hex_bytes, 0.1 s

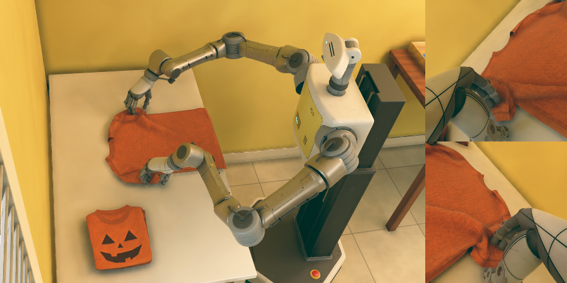R -126 1566 1632, -2 100 -3, -74 -4 -67, 41, tips 14 22 134, 25 79 136, 6 79 136, -11 80 131. L -28 1565 1255, -4 100 1, 98 4 -22, 41, tips 14 -22 134, 25 -79 135, 7 -79 135, -12 -80 131. Base. Camera 2365, 9 72 68, 99 -12 0

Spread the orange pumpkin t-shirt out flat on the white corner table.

80280181B8008008009B78008008008008008008008008008008008008048008138008008009BC800800800800800800800800800800800800800800800
